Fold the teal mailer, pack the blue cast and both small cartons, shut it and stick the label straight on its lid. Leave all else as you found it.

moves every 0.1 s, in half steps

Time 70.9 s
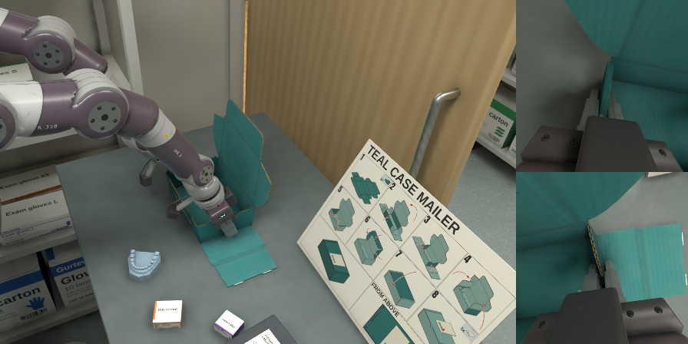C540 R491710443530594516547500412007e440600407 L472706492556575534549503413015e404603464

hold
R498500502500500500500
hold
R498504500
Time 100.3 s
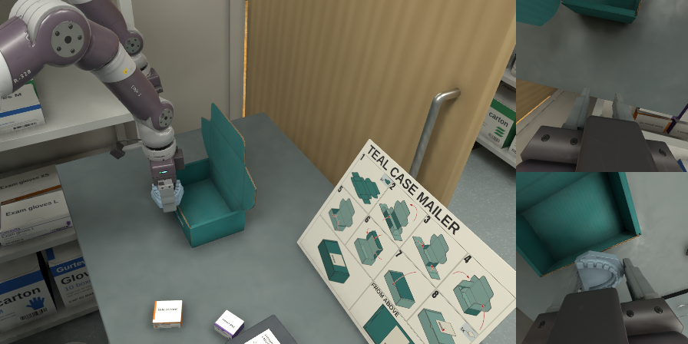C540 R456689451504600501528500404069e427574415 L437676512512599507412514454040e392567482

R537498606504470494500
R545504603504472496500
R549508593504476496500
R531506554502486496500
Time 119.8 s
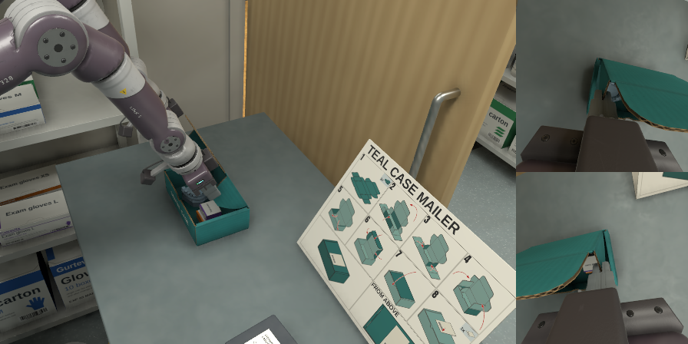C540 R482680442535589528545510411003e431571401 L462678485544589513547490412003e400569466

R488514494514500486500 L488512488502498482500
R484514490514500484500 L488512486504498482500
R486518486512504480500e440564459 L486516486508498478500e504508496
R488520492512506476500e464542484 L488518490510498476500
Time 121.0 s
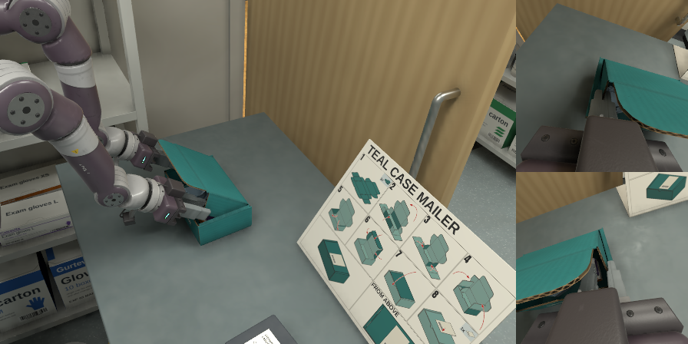C540 R477690440571560536540508409021e415592397 L458688481570560538553492415002e406585457

R458454471492492496500 Le490504498
R437420457484482492500
R437406449470468484500
R455416457460458478503
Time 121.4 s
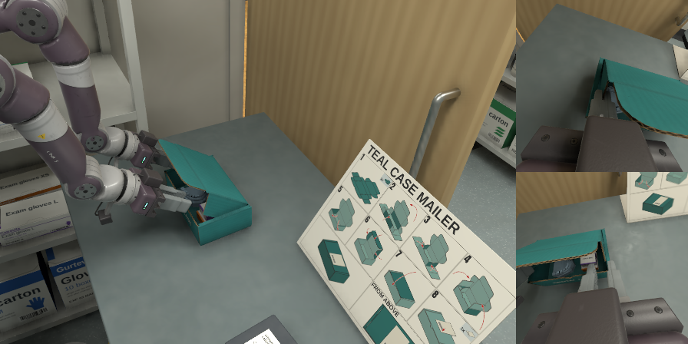C540 R466676432570560538552493415020e406577389 L458687481570560538552492415002e405585457

R468434480456454473500
R476454504456450473504
R480474530460448472500
R479488548462446472500
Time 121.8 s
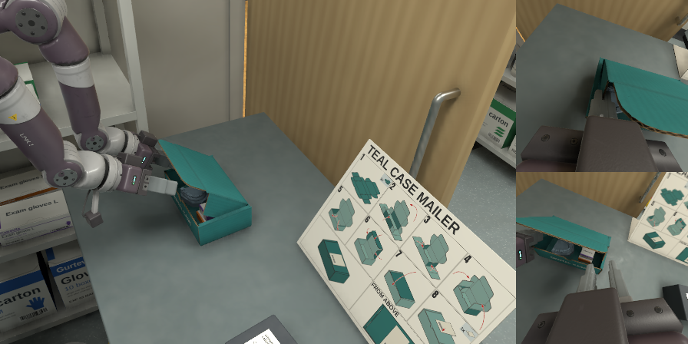C540 R461665432566560545574458447024e402567384 L458688481570561538553492415002e405585457

R479492554462448472500
R479492554462448470504
R477492552464446472500
R477494554464446472500
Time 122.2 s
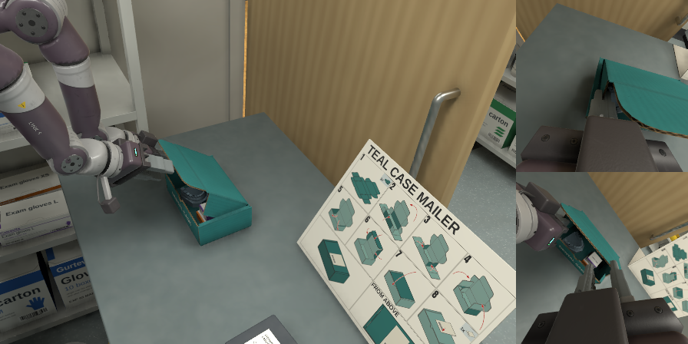C540 R457664443561560552575435487028e403567388 L458688481570561538553492415002e405585457

R477494552464446472500
R479494544468454476500
R488494526482474486500
hold
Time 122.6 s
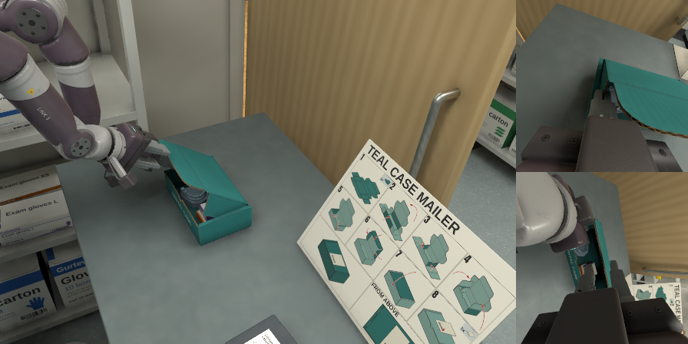C540 R453663453552563557558424530028e403566392 L458688481570561538553492415002e405585457

hold
hold
R520514506506496494500e524518518
R538528514508494488492e542534533
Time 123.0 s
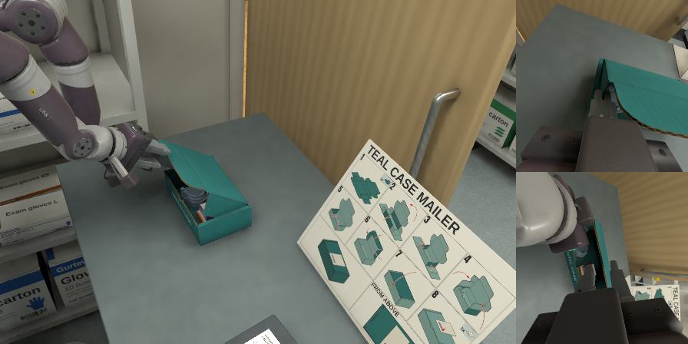C540 R455664454552561559556423530028e405567393 L458687481570560538552492415002e405585457

R536526514506496490500
R522516510
hold
R498498500
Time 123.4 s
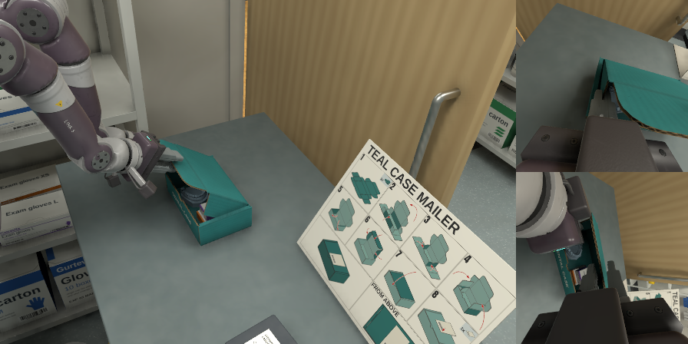C540 R460669456554558562553420529020e410572397 L458688481570561538553492415002e405585457

hold
R500498500500500500492
R500500500
L498500500
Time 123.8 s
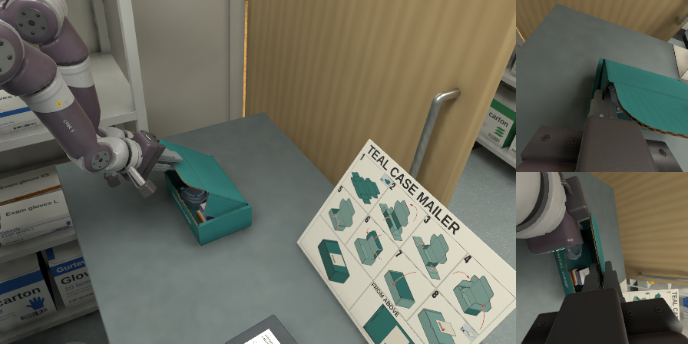C540 R460669456554558562553420529012e410572397 L458688481570561538553492415002e405585457

R498498498500500500495
hold
R498498500500500500497
R498498500
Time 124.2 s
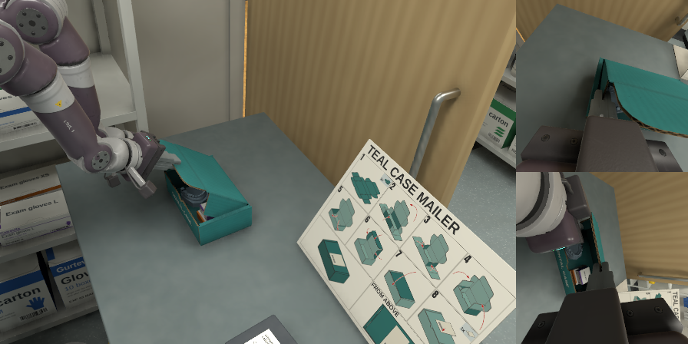C540 R460669456553558562553420529003e410572397 L458688481570560538553492415002e405585457

hold
hold
R498498500502500498500
hold
hold
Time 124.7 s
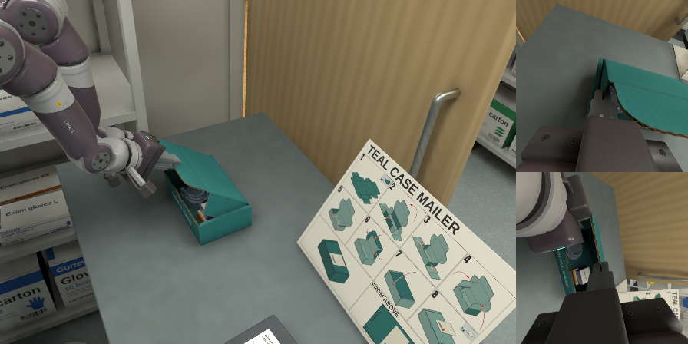C540 R460669456554558562552420529002e410572397 L458688481570560538553492415002e405585457

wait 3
R498496502
hold
hold
R500496502
hold
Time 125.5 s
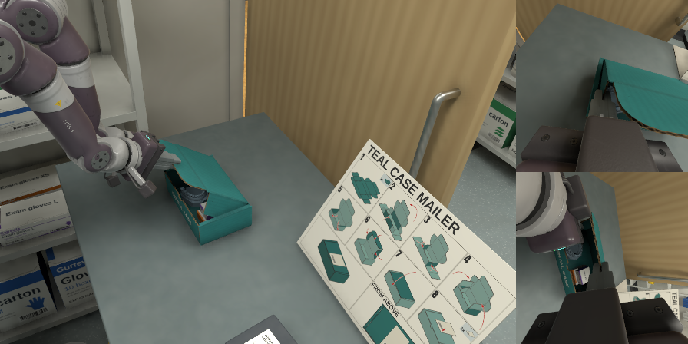C540 R460669456553558562552420530002e410572397 L458688481570560538553492415002e405585457

L498498498502500500518
hold
hold
hold
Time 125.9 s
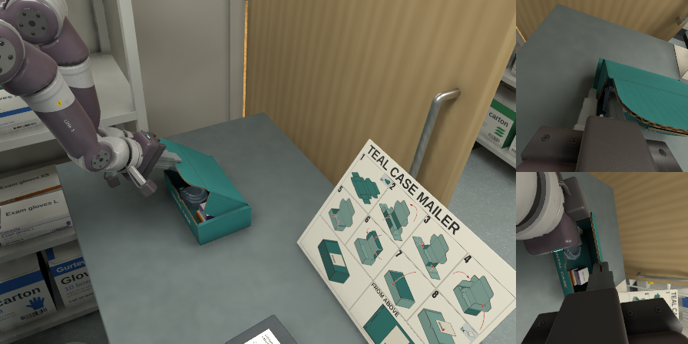C540 R460668457554557562552420529002e410572397 L457688481570560538553492415020e405585457

L494492498500504500500
L468464494504516500500
L442436493508528504494
L444442517508534522500
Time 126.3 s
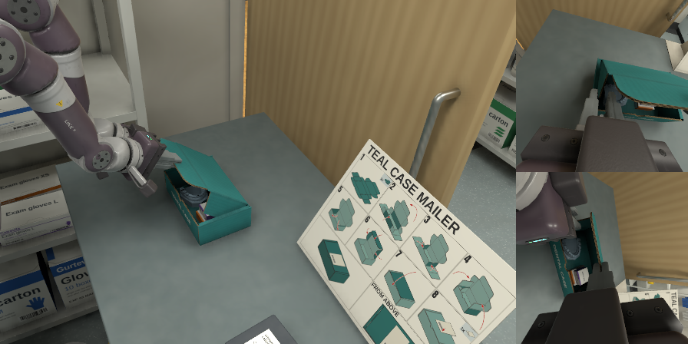C540 R460668457554557562552420529002e410572397 L451681480573560532543496410014e400578460

L459462546510534540496
L479476558515534548500
L499480550521536546500
L530482528526542536500
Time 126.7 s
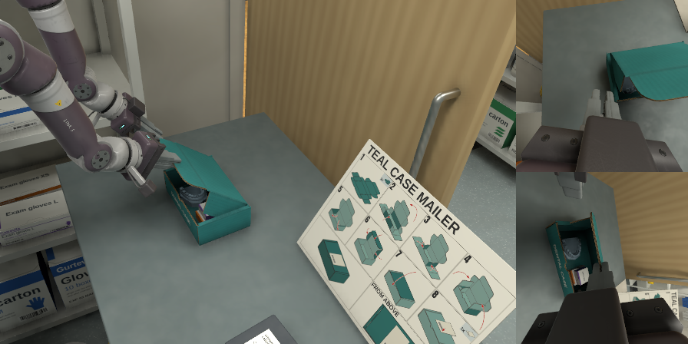C540 R460668457554557562552420529002e410572397 L446675491558578523516516403010e391565468

L554484507528550524500
L568486497530554518500
L572488493530554516497
L572488491528554516500
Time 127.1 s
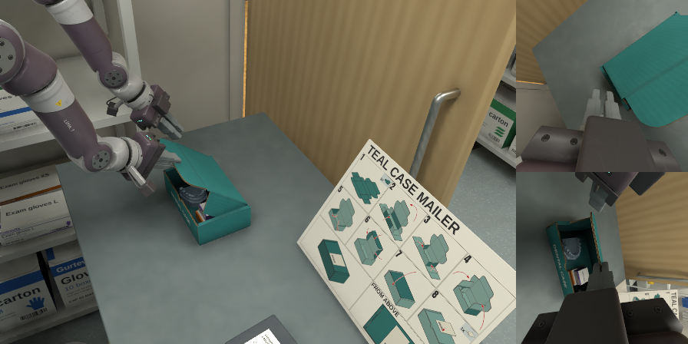C540 R460668457554557562552420529002e410572397 L460672491553583519475536410010e395566467

L572488491528556516490
L572488493528556516500
L572492491526554516500
L574508481520550516500
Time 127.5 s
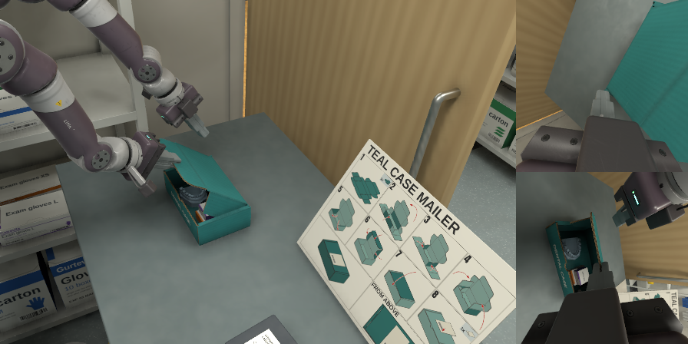C540 R460668457554557562552420529002e410572397 L476670489548586515437546438000e402571466

L578528471514544516500
L572556461504526514500
L565578451496508510500
L559588447494502508500
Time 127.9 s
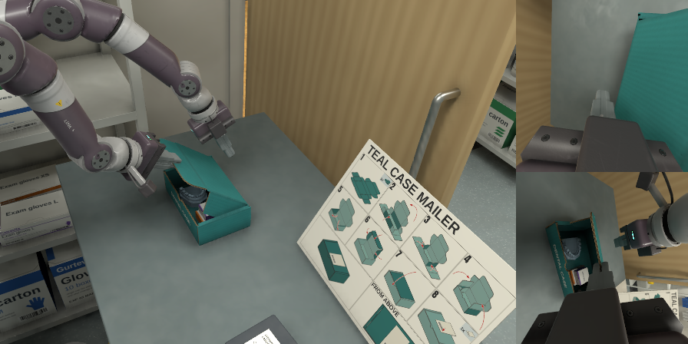C540 R460668457554557562552420529002e410572397 L493682481540591509420540455000e414590464

R498500498502500498500 L553584451494500510500
R498506500508500488500 L524564460494498514500
R500510502516500478500 L494546472494496514500
R496512502518500472500 L484522484496498508500
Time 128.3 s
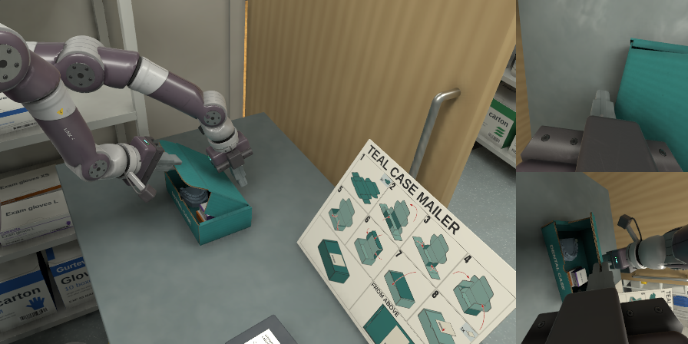C540 R461670457557552564547416526002e411577399 L499695473531595505416530454000e419612460

R494510500518500470500 L486506492
R494510500520500468500 L490500496
R498510500520500470500
R500510502518500470500e514570528
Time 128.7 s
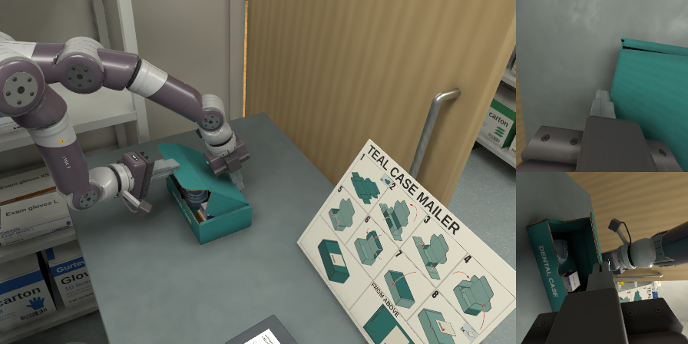C540 R460672456567526569524404513002e411590403 L497697471529595504416528453000e419611460

R500510502518500470500
R500512502518500470500
R502514502516500474500
R504522502510500484500e518558520 Le500500500
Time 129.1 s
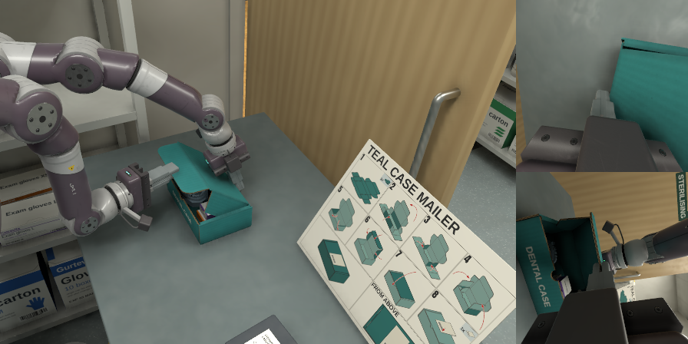C540 R459674456570501571502400501002e413605407 L497697471530595504416528453000e419611460

R508528504
R512534508
R516534510
R520534510
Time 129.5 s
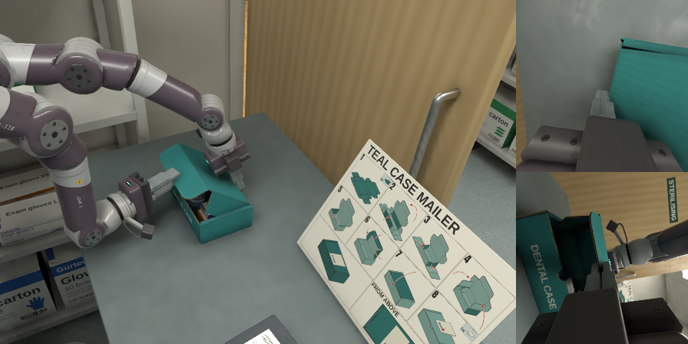C540 R460679457571496571496400498007e415613410 L497697472530595505416529453000e419612460

R522532512498498508497
R516522510498498508496
R508512506498498508494
hold
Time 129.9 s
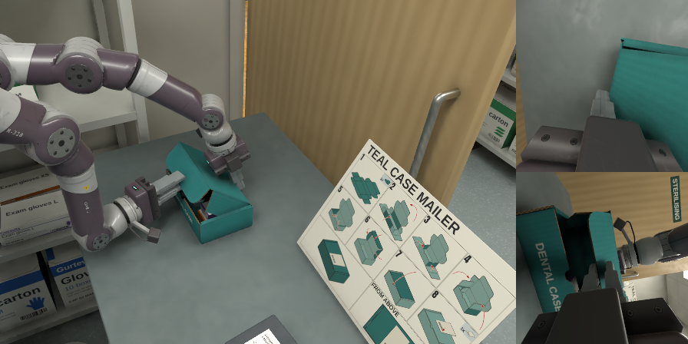C540 R462683458571496571496400498015e416617410 L498697472530595505416529453000e419611460

hold
hold
hold
R508514508494500516506 L494502500500500502500
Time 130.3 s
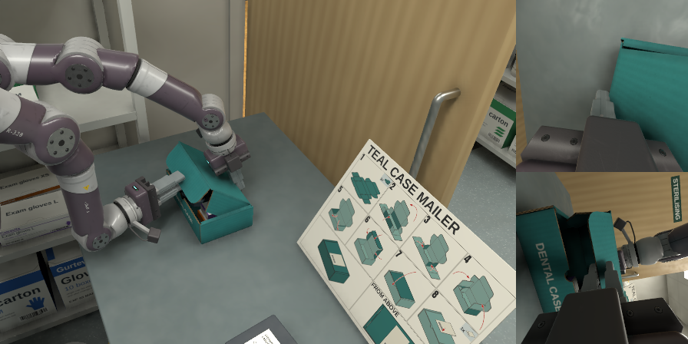C540 R462683458571498571498400499016e416616410 L498697472530595505416529453000e419611460

R512522514488500526510 L496502504500500500500
R510522514486498530505 L496502504
R506518510484498532500
R504514506482498532500 L494502502500500500500
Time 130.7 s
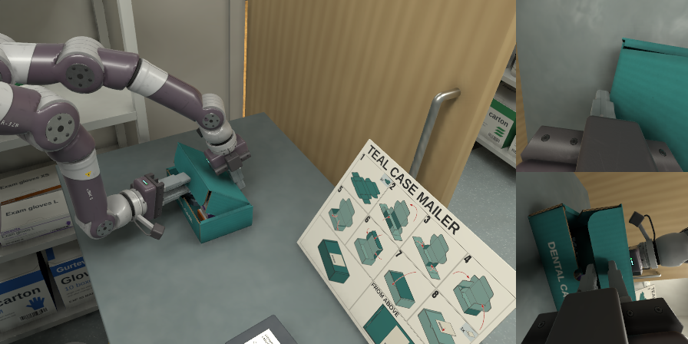C540 R464688460569519570518402509023e417609410 L498697472530595505416529454000e419611460

R504508504482498534496
R504502502482500534500 L496500500
R504496502482500530496
R504492502488500520500
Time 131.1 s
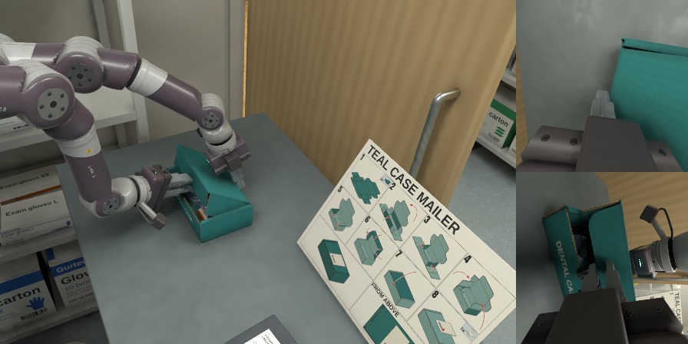C540 R465688460562542567538410520016e418597409 L498697473531595505416529454000e419611460

R506488504494500510496
R506492504
R504496502500500502497
hold
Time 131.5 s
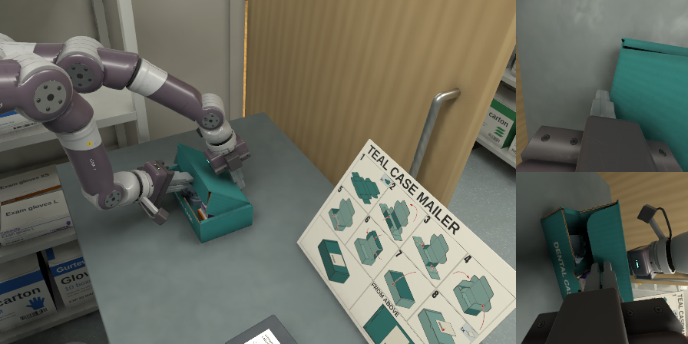C540 R465686461561544566541411521008e419594408 L498697473531595505416529454000e419611460

R502500502500500500497
hold
L496502500500500500500
R500506504 L498500502502502490500
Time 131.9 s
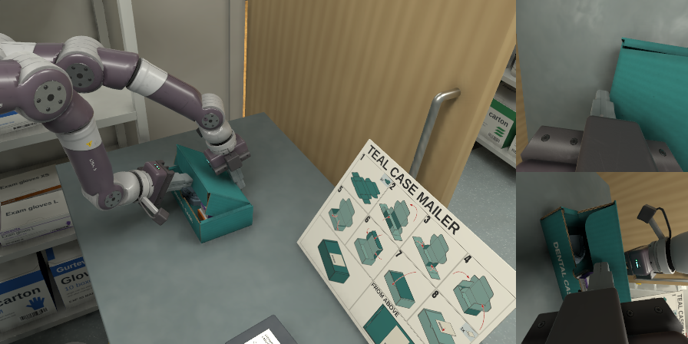C540 R465686461561544566540411521000e419594408 L498697473532595505417530454000e419611460

R498512506 L500500504504504478500
R496518504 L498498504506504470500
R492524498 L496498504508504468500
R490526496500502502500 L496498502510506466500
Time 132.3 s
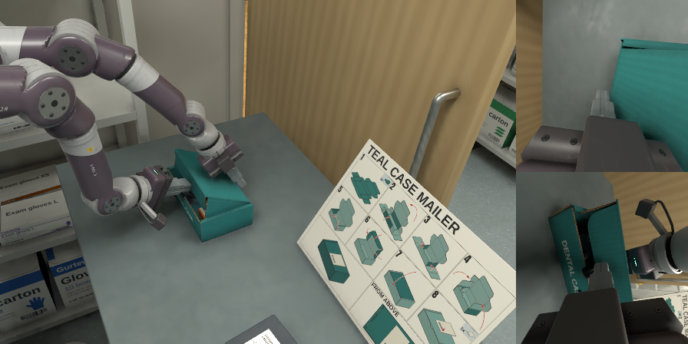C540 R464690461561544566541411522000e419597409 L499696474550586508423548458000e417603460

R490520496 L496498500510506464500
R484504486500500500500 L496500500510506462500
R474486474 L496502500512506462500
R462470460 L496502500510506466500
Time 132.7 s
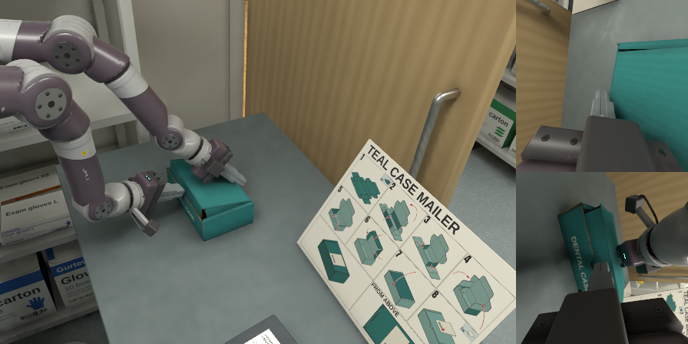C540 R460691456561544566541412521000e417597409 L500695474574566512440573467000e415601460

R455464443500500500507 L496502500510506470500
R483470420500500496500 L496502502510504472500
R521482398500500494508 L496504502510504478500
R537486388502500492500 L496504502506502488500
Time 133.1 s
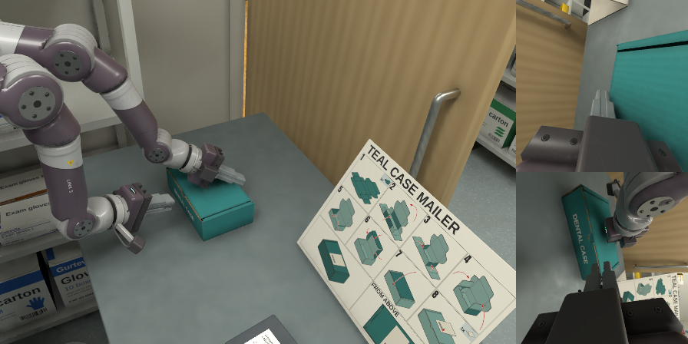C540 R458685438562543566539411522008e419591400 L499694474585551514453585475000e415605460

R539486384502500492504 L494500504502500498500
R537488386500500492500 L482474514498496514500
R537488384500500492504 L468444526494494528500
R535486382500500492500 L452442537489490544500
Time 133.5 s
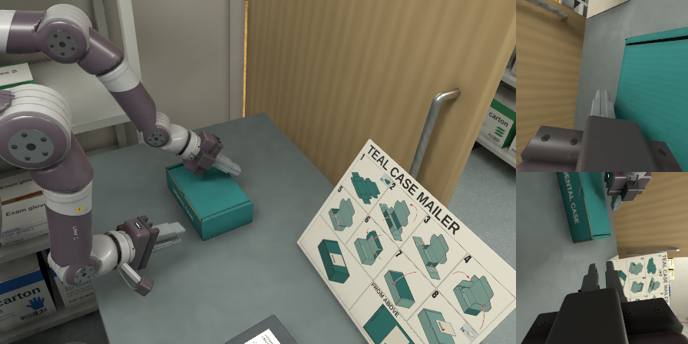C540 R467682413564539566534408521016e430590378 L495687478576563515443577471000e413596461

R533486380500500492504 L437464547487488558500
R535490382500500492500 L433474551485486562500
R537496384500500494504 L431474551483486564500
R539502384500500494500 L429472553483488564500
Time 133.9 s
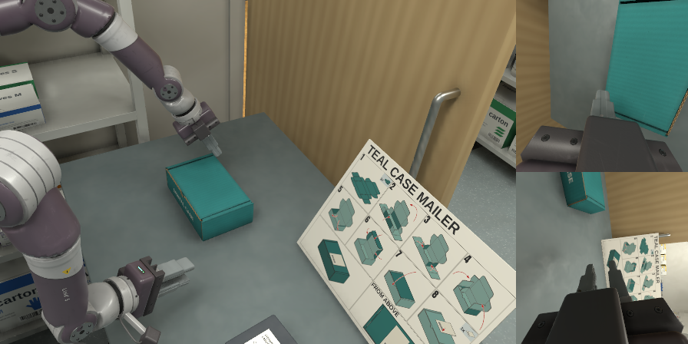C540 R475681389565535567530407520024e432591353 L481681488540591511419541458000e409583467

R537504382500500492504 L433472549483490560500
R535504382500500492500 L456480531488492538500
R535506382500500494504 L482492512496496516500
R535506384500502494500
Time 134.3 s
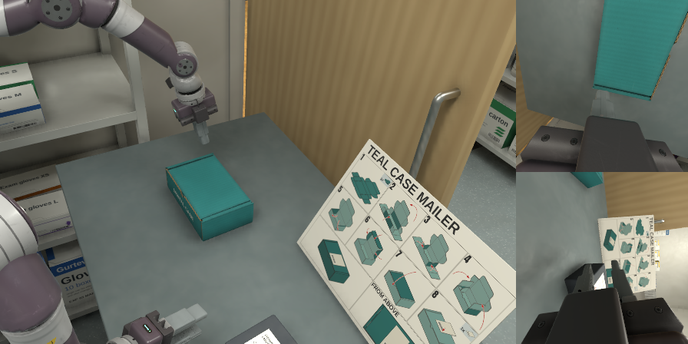C540 R483682364567530568524405519032e431596334 L474679493518598506414518452000e409584471

R537506384500502494504
R535506386500500494500
R533506394498500494500
R519502434498502496500
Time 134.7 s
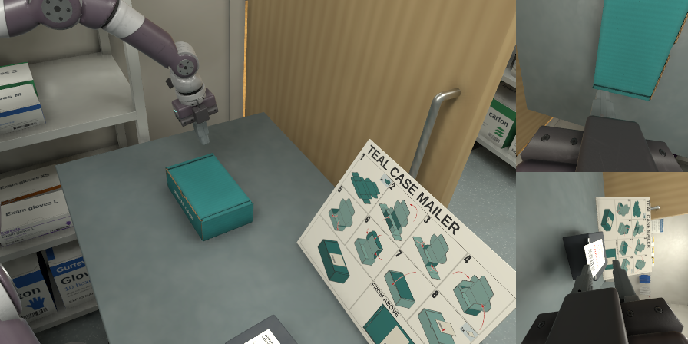C540 R490684343567527569520404518036e430604320 L474679493518598506414518452000e409584471

hold
R500496498
L496498502
R500502502502500498500 L496498502
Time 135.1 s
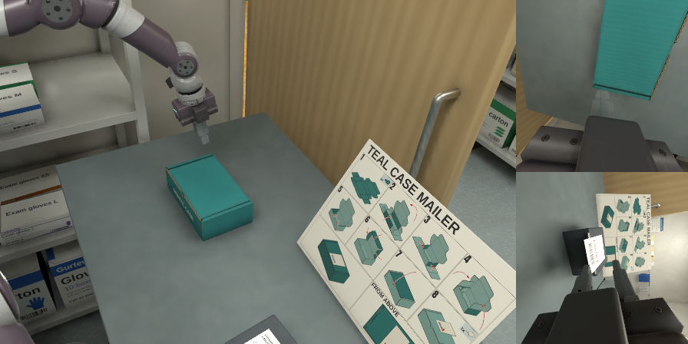C540 R491684340568527568520404518036e430605319 L474679493518598506414518452000e409584471

R506522510508500490500 L492498504500496500500
R514540518514500482500 L488500508498494500500
R522542524514500482500 L492500508
R524530528512502488500
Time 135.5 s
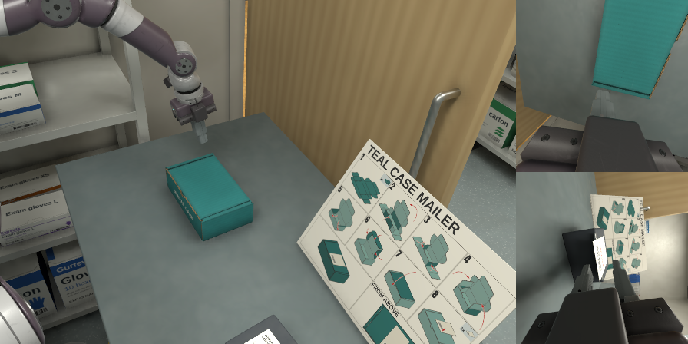C540 R495692344570513570509401509036e433618319 L473679494517598506415518450000e408583472

R520518528506502494500
R516506520
R508500512
L496498500
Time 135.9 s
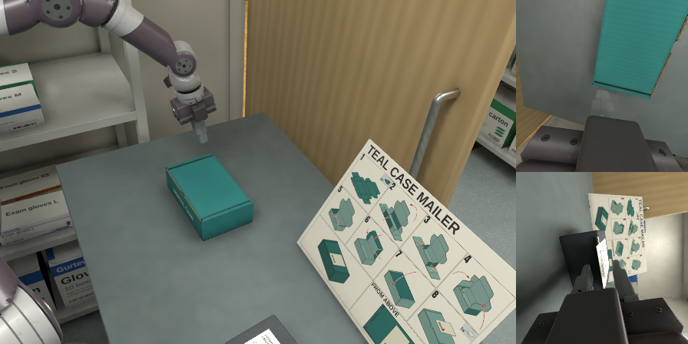C540 R498693348571511570508401508036e435623322 L473679495517598506415518450000e408583472

hold
R498498500500500500464
hold
hold
hold
